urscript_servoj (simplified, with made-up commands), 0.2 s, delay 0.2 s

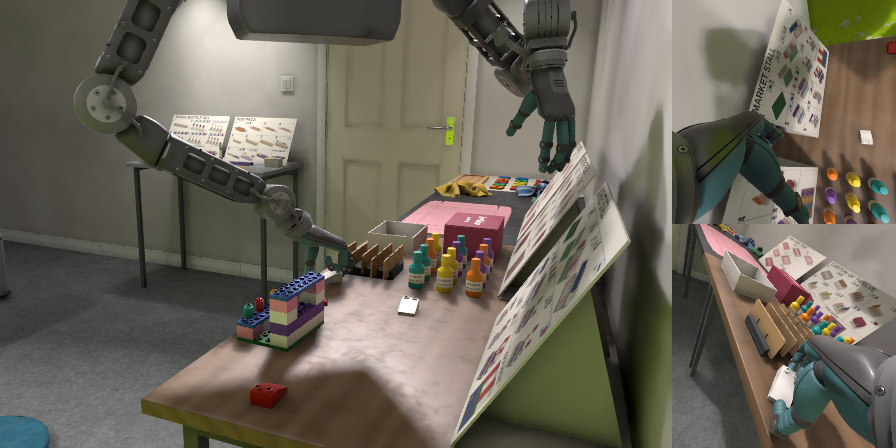R joints 6 34 -95 97 -5 -19 11, 45 23 3, 1 13 -99, 2 99 13, 26, tips 16 18 110, 16 75 111, 6 44 71, -10 40 62. L joints -18 53 3 139 47 -97 36, 302 305 308, -46 0 -89, -89 0 46, 96, tips 15 12 123, 21 -106 124, 4 -106 125, -13 -107 122. Torso joints 563. Base. Camera 1121 -364 390, -91 34 -22, 34 94 2
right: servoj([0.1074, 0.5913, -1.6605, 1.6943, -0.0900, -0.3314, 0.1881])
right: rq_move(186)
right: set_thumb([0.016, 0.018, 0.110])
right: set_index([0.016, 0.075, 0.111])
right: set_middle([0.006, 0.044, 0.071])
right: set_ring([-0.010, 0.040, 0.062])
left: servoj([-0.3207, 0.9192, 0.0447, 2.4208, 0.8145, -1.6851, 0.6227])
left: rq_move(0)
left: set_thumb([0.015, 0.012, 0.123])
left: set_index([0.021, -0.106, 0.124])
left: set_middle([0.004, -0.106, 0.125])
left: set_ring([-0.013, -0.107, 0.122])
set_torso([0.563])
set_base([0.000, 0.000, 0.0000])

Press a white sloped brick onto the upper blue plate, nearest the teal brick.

right: servoj([0.1243, 0.6471, -1.6713, 1.8389, -0.0709, -0.4177, 0.1760])
right: rq_move(225)
right: set_thumb([0.018, 0.041, 0.099])
right: set_index([0.019, 0.056, 0.099])
right: set_middle([0.006, 0.044, 0.067])
right: set_ring([-0.010, 0.040, 0.058])
left: servoj([-0.3201, 0.9190, 0.0435, 2.4207, 0.8140, -1.6850, 0.6231])
set_base([0.000, 0.000, -0.0001])
